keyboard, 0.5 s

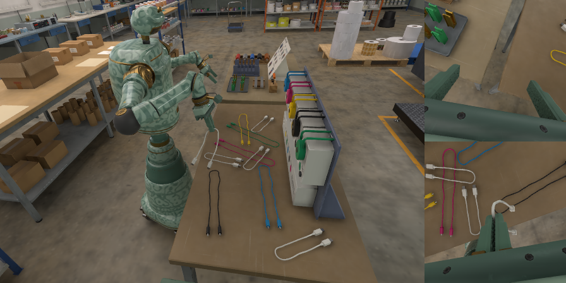R -30 548 858, 28 96 -9, -32 0 -95, 3. L -12 637 1658, 66 75 -1, -2 0 -100, 110. Base. Camera 1674, -3 58 81, 100 5 0

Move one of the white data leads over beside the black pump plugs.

R> a5 r1 w1 e1 j1 x3
